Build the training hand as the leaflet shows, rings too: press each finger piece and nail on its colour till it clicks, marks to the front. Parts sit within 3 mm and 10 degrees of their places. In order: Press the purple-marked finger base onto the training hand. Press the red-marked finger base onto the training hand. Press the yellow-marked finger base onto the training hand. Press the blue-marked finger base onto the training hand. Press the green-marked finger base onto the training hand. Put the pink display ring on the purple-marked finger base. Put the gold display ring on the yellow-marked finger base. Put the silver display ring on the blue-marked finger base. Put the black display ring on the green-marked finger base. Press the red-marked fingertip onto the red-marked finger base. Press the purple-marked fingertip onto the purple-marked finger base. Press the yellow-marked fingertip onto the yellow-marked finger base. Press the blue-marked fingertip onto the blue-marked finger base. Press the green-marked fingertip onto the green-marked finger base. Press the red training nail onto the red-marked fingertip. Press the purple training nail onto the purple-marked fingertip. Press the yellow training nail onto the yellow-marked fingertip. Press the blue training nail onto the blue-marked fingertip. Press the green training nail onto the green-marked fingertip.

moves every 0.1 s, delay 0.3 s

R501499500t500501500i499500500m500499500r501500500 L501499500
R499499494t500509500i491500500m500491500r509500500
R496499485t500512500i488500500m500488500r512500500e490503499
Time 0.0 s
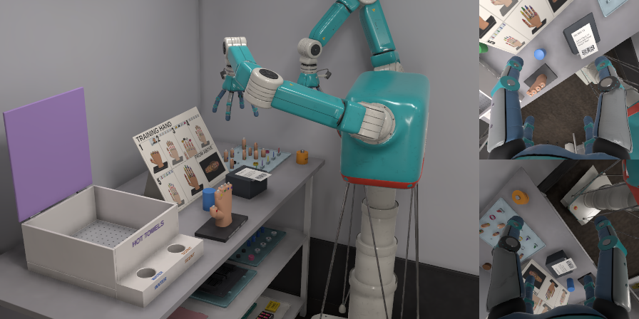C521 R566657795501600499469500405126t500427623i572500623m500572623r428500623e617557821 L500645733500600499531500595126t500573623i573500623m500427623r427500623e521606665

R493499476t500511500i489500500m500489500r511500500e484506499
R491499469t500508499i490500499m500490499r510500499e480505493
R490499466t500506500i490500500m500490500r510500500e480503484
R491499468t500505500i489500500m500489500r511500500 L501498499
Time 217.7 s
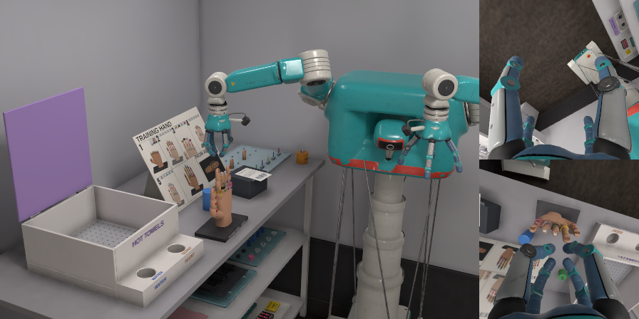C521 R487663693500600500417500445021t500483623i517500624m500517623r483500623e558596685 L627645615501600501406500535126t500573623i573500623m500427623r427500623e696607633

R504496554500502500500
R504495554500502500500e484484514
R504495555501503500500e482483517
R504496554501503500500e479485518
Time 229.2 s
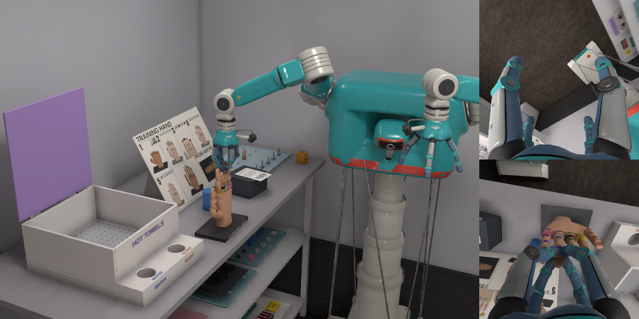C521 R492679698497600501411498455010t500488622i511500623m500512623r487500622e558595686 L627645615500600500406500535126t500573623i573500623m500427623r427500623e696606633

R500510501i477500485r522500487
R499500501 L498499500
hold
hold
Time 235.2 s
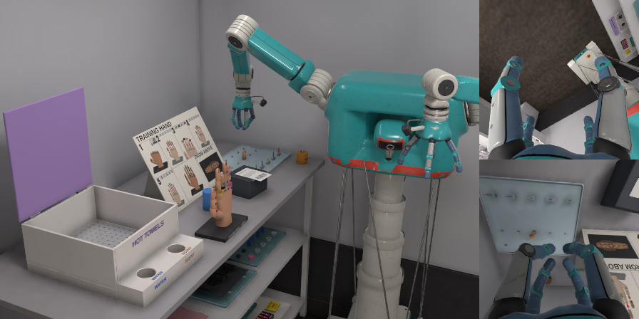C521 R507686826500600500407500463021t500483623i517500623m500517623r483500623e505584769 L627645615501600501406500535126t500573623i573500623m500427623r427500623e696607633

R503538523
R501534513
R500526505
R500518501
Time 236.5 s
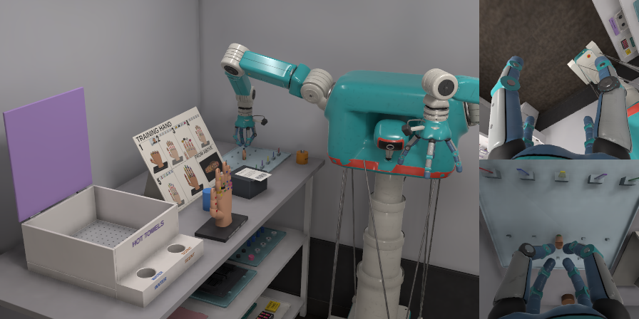C521 R509712846500600501406500465021t500483623i517500623m500517623r483500623e500612790 L627645615501600500406500535126t500573623i573500623m500427623r427500623e696607633

R500519500500497500500i501500500
R500515500
R500510500
R500505500
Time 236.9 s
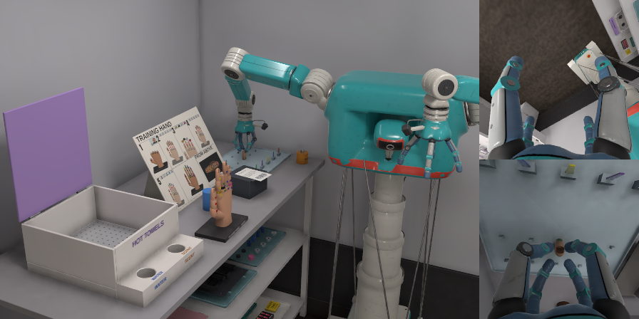C521 R509718846500600500410500457027t500480623i520500623m500520623r480500623e500616792 L627645615501600500406500535126t500573623i573500623m500427623r427500623e696607633

hold
hold
hold
hold
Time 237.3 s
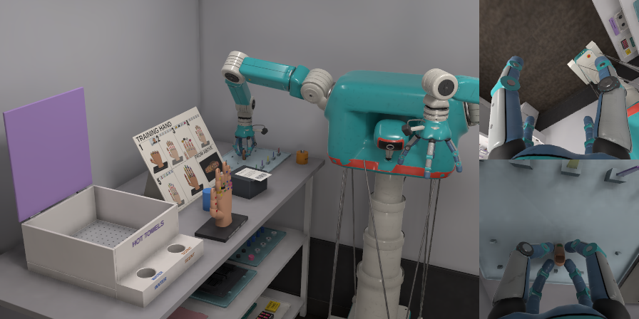C521 R509722846500600500410500457027t500480623i520500623m500520623r480500623e500620793 L627645615501600500406500535126t500573623i573500623m500427623r427500623e696607633

Rt500504500i495500500m500495500r504500500
hold
Ri495500500r504500500
Rt500504501i495500500m500495500r505500500
Rt500504501i495500500m500495500r505500500
Rt500504500i495500500m500495500r505500500
Rt500505500i494500500m500495500r505500500
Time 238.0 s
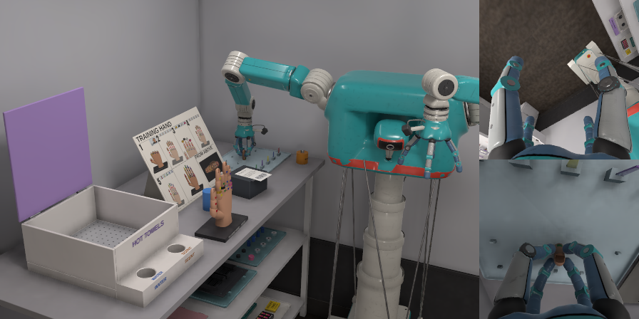C521 R509722846500600500410500457019t500484623i516500623m500516623r483500623e500620793 L627645615501600500406500535126t500573623i573500623m500427623r427500623e696607633

Rt500504498i494500497m500494497r505500497
Rt500510494i485500491m500485491r514500492
Rt500516490i477500484m500477484r522500485
R500496501t500517490i476500484m500476484r523500485
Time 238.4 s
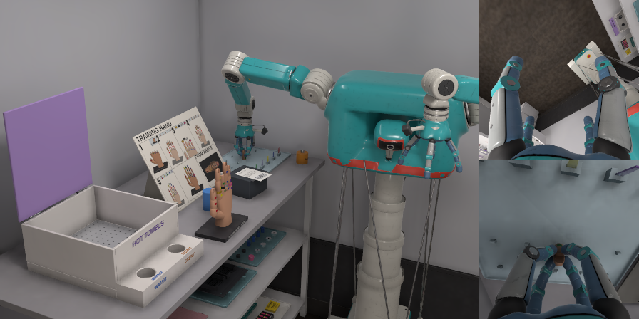C521 R509722846500600500410500457013t500487624i513500625m500513624r486500624e500620793 L627645615501600500406500535126t500573623i573500623m500427623r427500623e696607633

R500489501
R500480499i477500485m500477485
R501472496
R499468487
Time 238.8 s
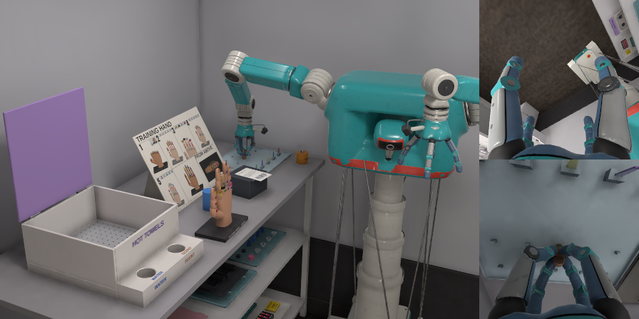C521 R509721846500600500410500457010t500488623i512500623m500512623r488500622e500619793 L627645615501600500406500535126t500573623i573500623m500427623r427500623e696607633

R497470472
R495474460e501462472
R494478454
R493481452
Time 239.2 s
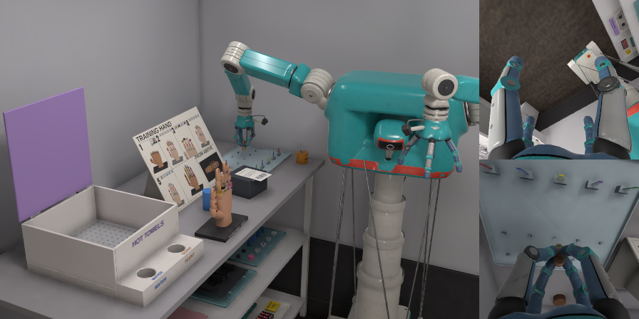C521 R509710842500600500410500457010t500488623i512500623m500512623r488500622e500610789 L627645615501600500406500535126t500573623i573500623m500427623r427500623e696607633

R493482450e507469467
R494483451e507473463
R494482451
R493482450
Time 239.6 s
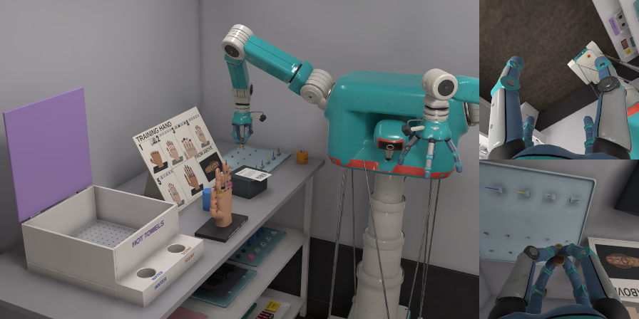C521 R506701821500600500410500457010t500488623i512500623m500512623r488500622e502593776 L627645615501600500406500535126t500573623i573500623m500427623r427500623e696607633

R494482450
R494482451
R494482451
R494482451
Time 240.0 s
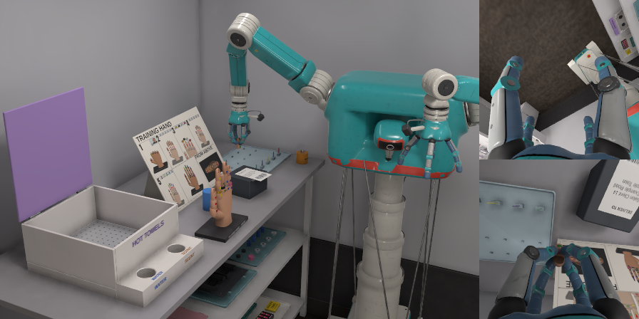C521 R503693799500600500410500457010t500488623i512500623m500512623r488500622e507581759 L627645615501600500406500535126t500573623i573500623m500427623r427500623e696607633

R494482451
R494482451e527493454
R494482451e530496455
R495482451e532500457
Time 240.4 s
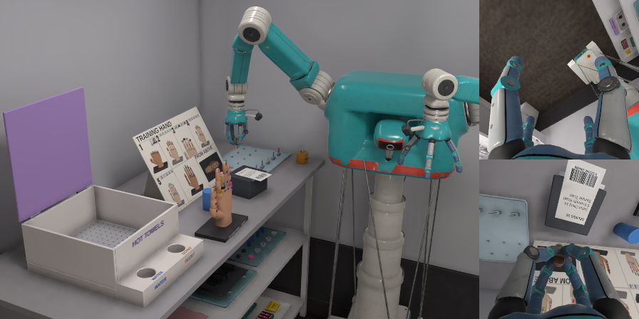C521 R500687780499600500409500458010t500488623i512500623m500512623r488500622e515574740 L627645615501600500406500535126t500573623i573500623m500427623r427500623e696607633

R494482451e535503459
R494482451e535505463
R494482451500500499500e534506468
R494482451
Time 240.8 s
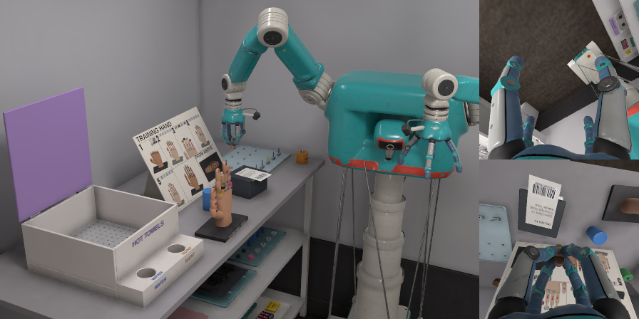C521 R497679755499600500409500458010t500488623i512500623m500512623r488500622e529572719 L627645615501600500406500535126t500573623i573500623m500427623r427500623e696607633

R494482451
R494481451
R494481451e524508485
R494482452e519507489
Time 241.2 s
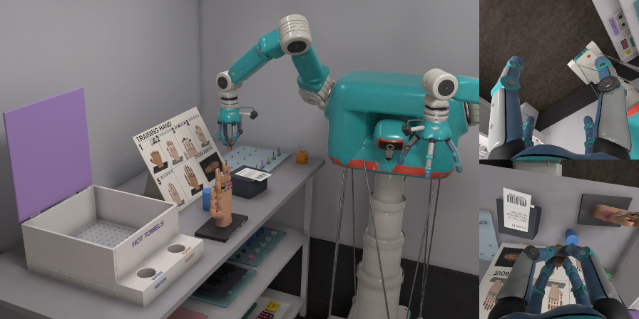C521 R494671733500600501409500458010t500488623i512500623m500512623r488500622e545575704 L627645615501600500406500535126t500573623i573500623m500427623r427500623e696607633

R494482452e515509489
R494486453e512517484
R494492455e508523482
R495503465
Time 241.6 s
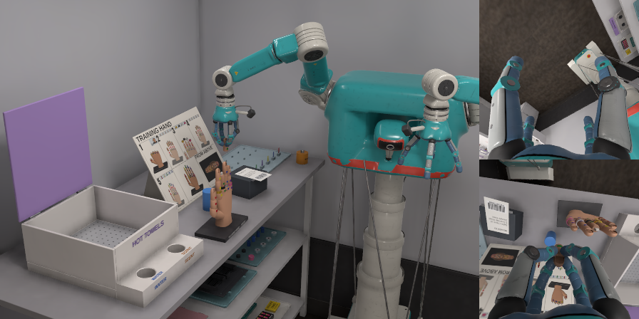C521 R492664711500600501409500458010t500488623i511500623m500512623r488500622e556580697 L627645615501600500406500535126t500573623i573500623m500427623r427500623e696607633

R498516481499499500500
R499521494
R500517500e497513493
R500510501
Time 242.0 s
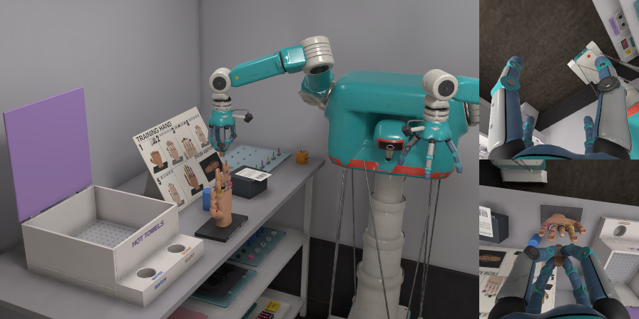C521 R489663693500600501409500458010t500488623i511500623m500512623r488500622e560588690 L627645614501600501406500535126t500573623i573500623m500427623r427500623e696607633

hold
hold
hold
hold
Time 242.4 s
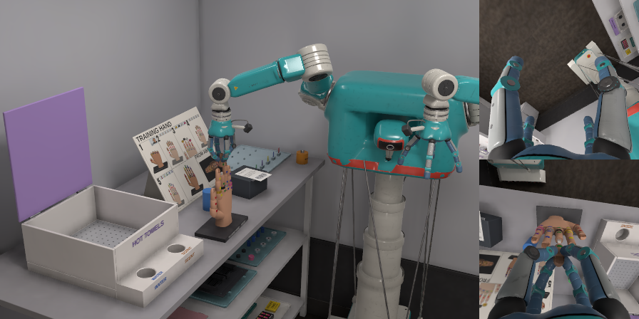C521 R489670693500600500410500457010t500488623i511500623m500512623r488500622e559593687 L627645615501600501406500535126t500573623i573500623m500427623r427500623e696607633

hold
R500499501500499500500
R500500501500497500500e500506497
R500501501500495499500e500507496
R500502500500495499500
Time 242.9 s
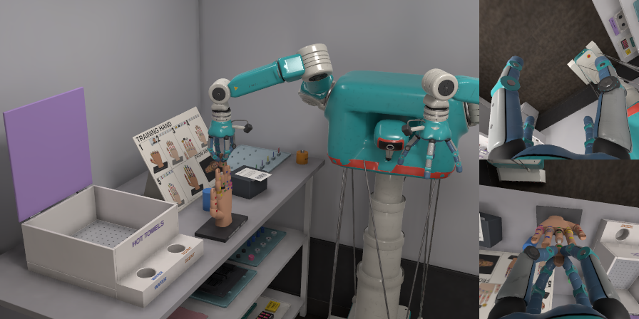C521 R489670693500600500410500457010t500488623i511500623m500512623r488500622e558593687 L627645615501600500406500535126t500573623i573500623m500427623r427500623e696607633

R500502501500495500500
R500502501500494500500e499504498
R501501501499494499500
R500501501499495499500
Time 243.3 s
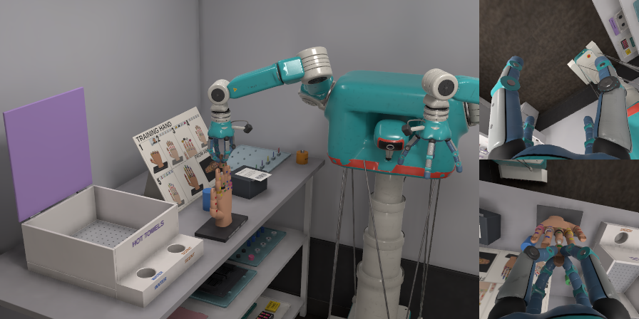C521 R489671693500600500412501452010t500488623i511500623m500512623r488500622e558595686 L627645615501600500406500535126t500573623i573500623m500427623r427500623e696607633

R500502501500496500500
R500503501
R501504501
R501504501
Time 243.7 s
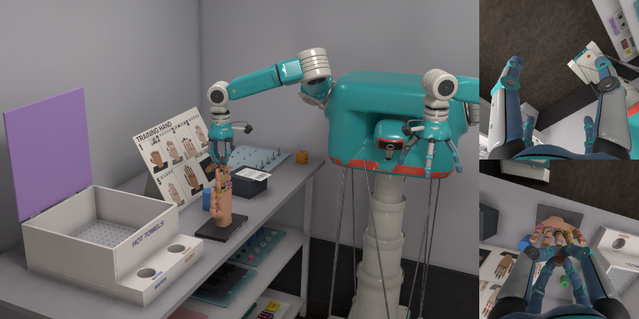C521 R489672693501600500417501445010t500488623i511500623m500512623r488500622e557595686 L627645615501600500406500535126t500573623i573500623m500427623r427500623e696607633

R500504501
R500504501
R500504501
R500504501
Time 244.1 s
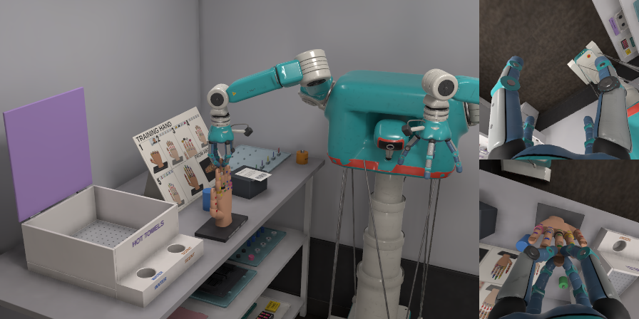C521 R489674693501600500418501443010t500488623i511500623m500512623r488500622e557597685 L627645615501600501406500535126t500573623i573500623m500427623r427500623e696607633

R500504501
R501503501
R501504501
R500505501
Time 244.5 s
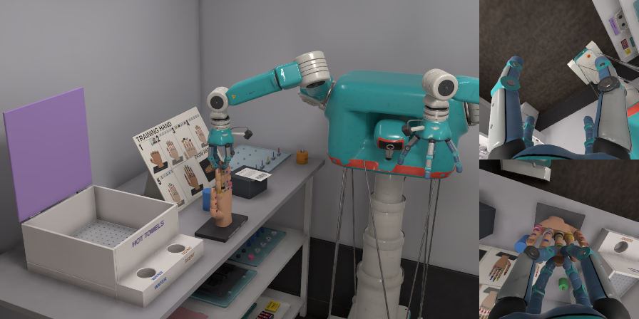C521 R489677693501600500418501443010t500488623i511500623m500512623r488500622e556598685 L627645615501600500406500535126t500573623i573500623m500427623r427500623e696607633

R500506501 L500499501
R501508501r521500487
R501509501
R500510501e499510496
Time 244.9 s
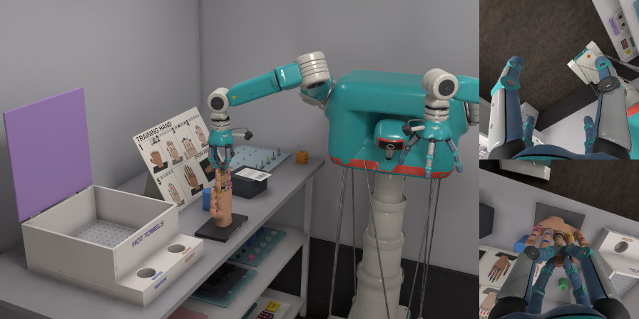C521 R489677693500600500418500443010t500488623i511500623m500511622r488500622e556598685 L627645615500600500406500535126t500573623i573500623m500427623r427500623e696607633

R500511502r522500486e499513495
R499500500500500500500e499498501
R500500501500500499500e498495502
hold
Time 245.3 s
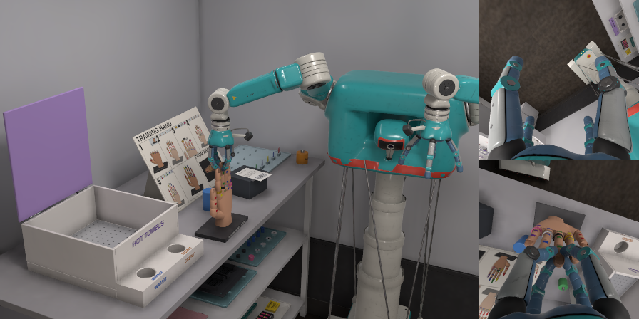C521 R489678693500600500418500443010t500488623i511500622m500511622r488500622e557599684 L628645615500600500406500535126t500573623i573500623m500427623r427500623e696607633

R500501501
hold
hold
R500497502
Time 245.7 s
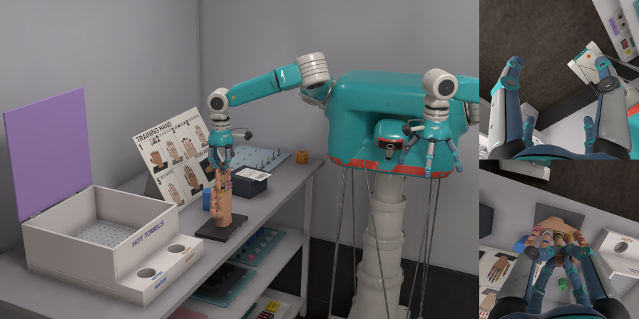C521 R489677693501600499418500443010t500488623i511500623m500511622r488500622e556599685 L627645615501600500406500535126t500573623i573500623m500427623r427500623e696606633

R501494502
hold
hold
hold
R501498501
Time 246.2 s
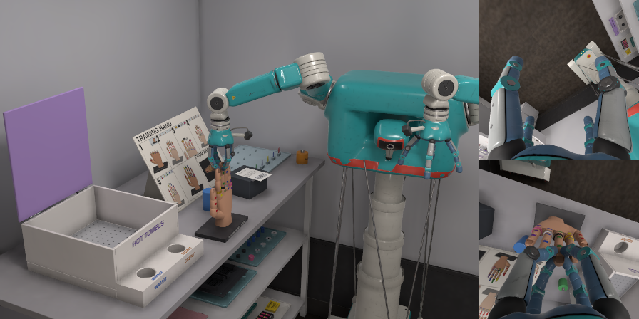C521 R489677693501600500418501443010t500488623i512500623m500512623r488500622e557598685 L627645615501600501406500535126t500573623i573500623m500427623r427500623e696607633

hold
hold
hold
R501498501
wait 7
Rt500513492i481500488m500481488r519500489
Rt500505497i492500496m500492496r508500496
Rt500499500i501500500m500501500r499500500
Rt500498500i502500500m500502500r498500500
Rt500497500i503500500m500503500r497500500
Rt500497500
R500499501i502500500m500502500r498500500
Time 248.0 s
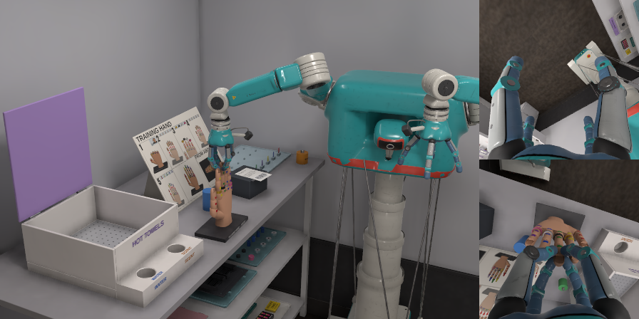C521 R489677693501600500418501443013t500487623i513500623m500513623r486500623e557598685 L627645615501600500406500535126t500573623i573500623m500427623r427500623e696606633

Rt500499500r499500500
R500498501m500501500
R500490501r501500500
R500480501
R500471502i501500500m500501500r500500499
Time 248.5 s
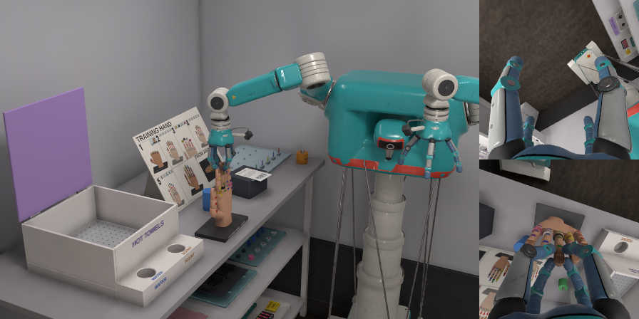C521 R489677693501600500418501443018t500484623i516500623m500515623r484500623e557598685 L627645615501600500406500535126t500573623i573500623m500427623r427500623e696606633

R500466505t500499500r499500500e503480510
R500468518m500501500e501475513
R500475534i501500500e497478513
R500488547r499500501e492483513
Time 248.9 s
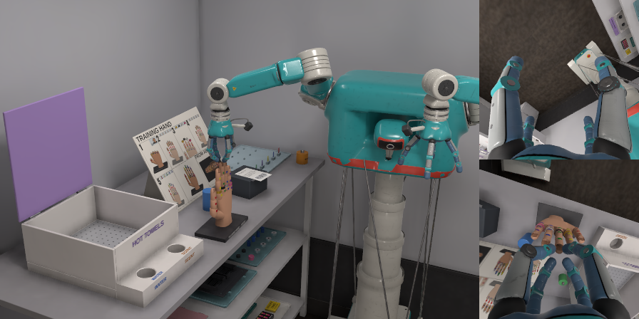C521 R489668693501600500418500443019t500484623i516500623m500516623r484500622e558595686 L627645615501600501406500535126t500573623i573500623m500427623r427500623e696606633

R500500553e486487513
R500505555501501500500e482488513
R500505556e478488515
R500505557e475488517
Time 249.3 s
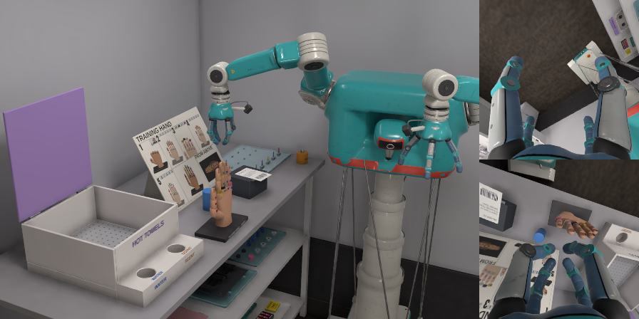C521 R489660709501600499418501443021t500483623i517500623m500517623r483500623e557586692 L627645615501600501406500535126t500573623i573500623m500427623r427500623e696607633

R500505555e473489520
R499505555
R499505555
R500506556500500501500
